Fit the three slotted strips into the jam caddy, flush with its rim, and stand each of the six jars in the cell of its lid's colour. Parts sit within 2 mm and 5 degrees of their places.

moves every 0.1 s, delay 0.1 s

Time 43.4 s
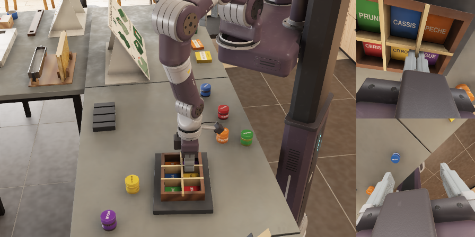C535 R528657641501600500550500587094e555536630 L505715492501600500499500600005e496589481

hold
hold
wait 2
L500488500
L499477499
L491470492
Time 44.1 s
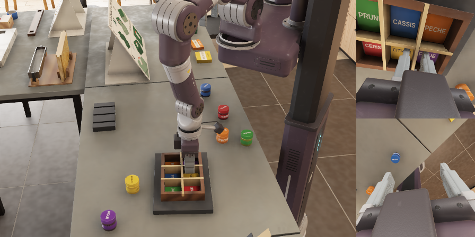C535 R528657640501600500550500587094e555536630 L505713492501600500499500600024e496588481

L482468485500500500540
L473475477
L466484471
L462492467
L462497467
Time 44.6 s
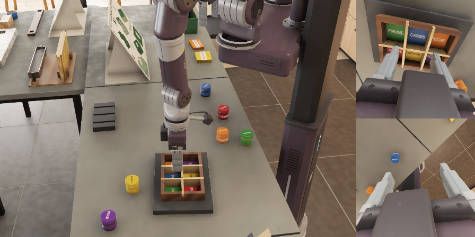C535 R528657641501600500550500587094e555536630 L494700482501600500499500600064e496573484

L463499467
L463498467
L463498468
L462499468
L462500468
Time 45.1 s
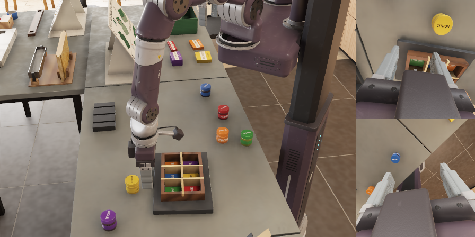C535 R528657641501600500550500587094e555536630 L473700464501600501499499600064e491578482

L463502468
L464505469
L467509471
L477513479
L487514488
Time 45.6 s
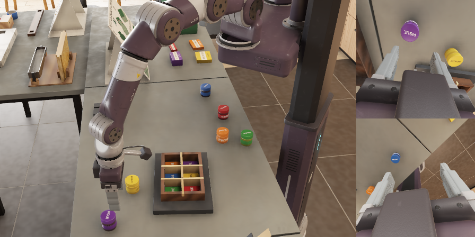C535 R528657641501600500550500587094e555536630 L453702447501600501499499600064e486594480

L495509495
hold
hold
hold
hold
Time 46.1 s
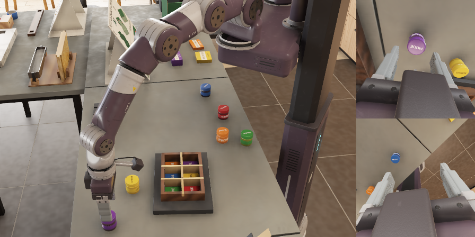C535 R528657641501600500550500587094e555536630 L450706444501600500499500600064e486602479

hold
L499506500
L498513501
L498517502
L499516501
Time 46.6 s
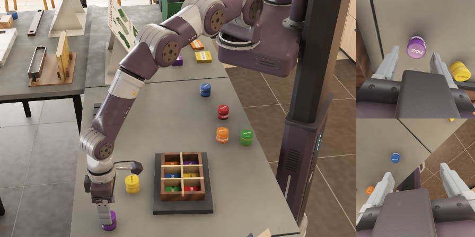C535 R528657641501600500550500587094e555536630 L449710444501600500499500600064e485605480

L500512501500499501500
L501508501
hold
hold
hold
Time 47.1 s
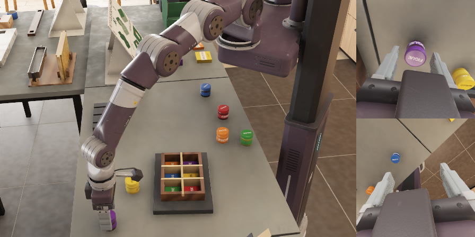C535 R528657641501600500550500587094e555536630 L448716444500600500498500600064e486612480

L501499500500500500460
L501499500500500500460
L501499501500500500460
L501498501499500500460
hold
